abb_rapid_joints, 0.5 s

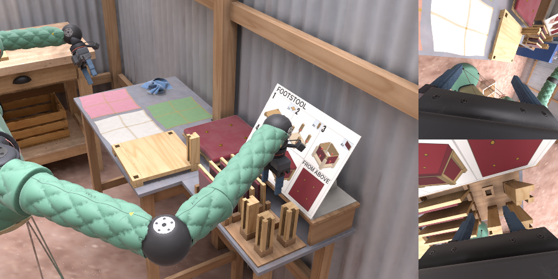R joints 87 60 -79 88 89 -98 29, 834 -494 189, 0 1 -100, -2 -100 -1, 62. L joints 84 94 -75 124 -54 70 -152, 550 437 251, 13 -64 -76, -1 -77 64, 110. Torso joints 593. Base. Camera 69 -1431 1103, 42 74 -53, 87 -49 1
T_ROB_R: MoveAbsJ [86.6,60.1,-78.7,88.0,88.5,-97.8,29.0], vmax, fine, tool0;
T_ROB_R: g_MoveTo 62.5;
T_ROB_L: MoveAbsJ [83.6,94.3,-75.3,124.0,-53.9,69.6,-151.9], vmax, fine, tool0;
T_ROB_L: g_MoveTo 110.0;
Set_torso [593.4];
Set_base [0.0,0.0,0.0];

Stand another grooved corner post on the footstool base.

T_ROB_R: MoveAbsJ [86.3,62.3,-80.0,80.9,87.7,-95.8,19.2], vmax, fine, tool0;
T_ROB_R: g_MoveTo 58.5;
T_ROB_L: MoveAbsJ [83.8,94.2,-75.0,123.9,-53.7,70.0,-151.6], vmax, fine, tool0;
Set_torso [588.8];
